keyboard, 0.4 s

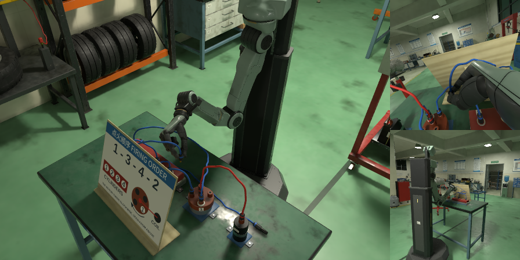R -70 909 942, 30 56 -77, -85 -21 -48, 2, tips 23 42 149, 22 71 151, 8 54 76, -14 52 67. Base. Camera 1920, -1 64 77, 100 1 0

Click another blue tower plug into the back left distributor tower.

> d52 f49 s30 i6 q1 l10 x2
